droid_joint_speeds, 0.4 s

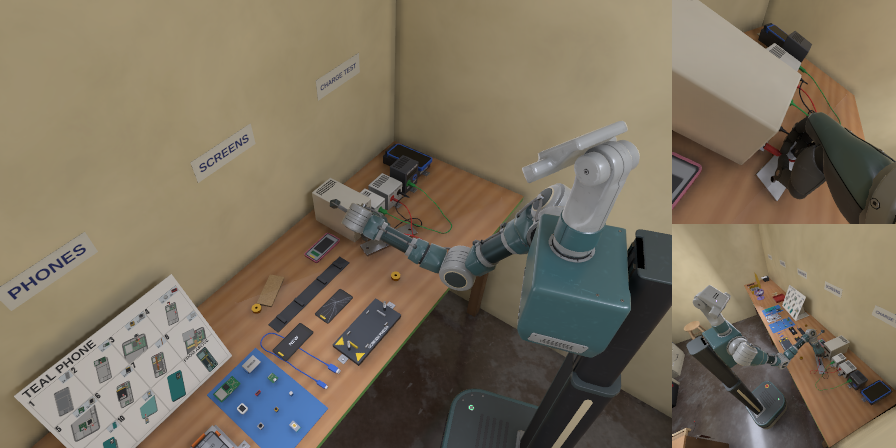R joints 31 1 6 76 -42 -107 94, 562 -318 37, 10 -3 -99, -35 -94 -1, 0, tips 17 37 107, 19 52 109, 7 44 66, -10 42 59, -21 41 53. Torso joints 718. Base. Camera 211 694 1226, 29 -63 -72, -93 -35 -7

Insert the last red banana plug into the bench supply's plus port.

[0.06, 0.01, 0.01, -0.09, 0.00, 0.03, 0.02, 1.00, 0.000, 0.000, 0.000, 0.000, 0.000, 0.000, 0.000, 0.002, 0.003, 0.000, 0.000, 0.000, 0.000, 0.000, 0.000, 0.000, 0.000, 0.000, 0.000]
